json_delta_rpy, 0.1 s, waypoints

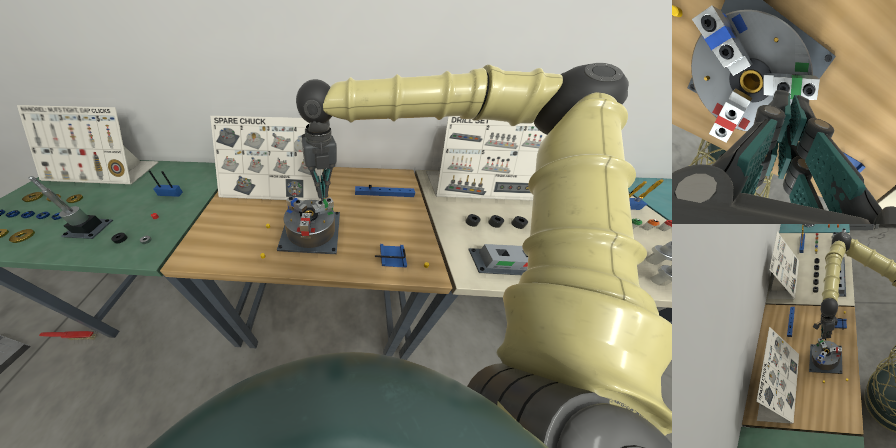R 658 -120 1037, 1 -1 -100, -4 -100 1, 3. Base. Head -15 45. Camera 129 -22 1426, 68 -18 -71, -26 -97 0

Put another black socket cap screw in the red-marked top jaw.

{"arm": {"position": {"x": -28.0, "y": 51.5, "z": -7.6}, "rotation": {"roll": 0.5, "pitch": 0.6, "yaw": 3.4}, "grip": 0.00}, "base": {"forward": -0.2, "left": 0.0, "turn_left": 0.0}, "head": {"pan": 1.0, "tilt": -0.4}}
